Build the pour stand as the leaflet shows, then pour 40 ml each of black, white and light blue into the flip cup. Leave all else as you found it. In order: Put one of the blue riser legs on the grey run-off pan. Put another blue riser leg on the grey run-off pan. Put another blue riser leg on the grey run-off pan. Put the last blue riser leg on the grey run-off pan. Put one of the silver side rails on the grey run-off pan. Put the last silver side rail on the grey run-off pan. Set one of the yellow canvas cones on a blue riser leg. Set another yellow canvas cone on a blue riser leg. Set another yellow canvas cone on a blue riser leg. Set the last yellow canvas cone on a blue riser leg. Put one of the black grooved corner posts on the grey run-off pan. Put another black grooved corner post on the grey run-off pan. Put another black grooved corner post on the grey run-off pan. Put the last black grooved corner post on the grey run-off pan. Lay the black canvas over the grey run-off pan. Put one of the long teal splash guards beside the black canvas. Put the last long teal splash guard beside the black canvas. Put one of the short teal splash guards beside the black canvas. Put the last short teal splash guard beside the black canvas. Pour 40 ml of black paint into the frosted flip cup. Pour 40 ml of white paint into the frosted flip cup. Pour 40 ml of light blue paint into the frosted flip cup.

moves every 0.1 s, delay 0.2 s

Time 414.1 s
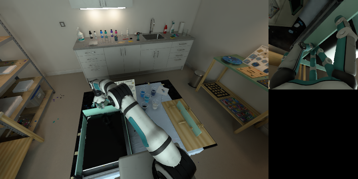C544 R428694392506599485506484401000t500491646i589471645m506504649r495506647l411471645e486589332

R502519499t503522485m479471471
R502519499t503522485
R502517498t503522485
R501513499t503522485
R501509499t503522485
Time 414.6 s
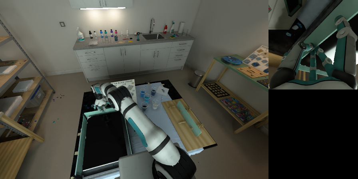C544 R428705392506599485506484401000t500491646i589471645m505504649r495506647l411471645e485595334

R501506499t503522485
R502503499t503522485
Rt503522485
Rt503522485
Rt503521485
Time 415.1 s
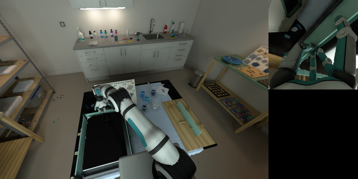C544 R428710392506599485506484401000t500491646i589471645m505504649r495506647l411471645e484598334

Rt503521485
R501499499t503521485
Rt503521485
Rt503521485
Rt503521485
Rt503521485r507481486
Rt503521485
Rt504521485
Rm480471471
Rt500515490m486478481r505487491
Rt500505498m497493496r500496498
Rt500499500m502501499r498500500
Rm502501498r498500500
Rr498500500
Rt500499500m501500499
